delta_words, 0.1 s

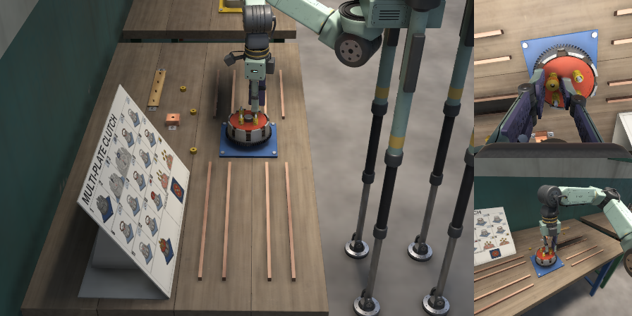R 42 937 1492, -1 100 0, -17 0 -99, 23. Base. Camera 1052, -1 60 80, 100 1 0

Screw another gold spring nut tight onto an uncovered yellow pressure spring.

R left 1 up 13 away 2 tipaway 0
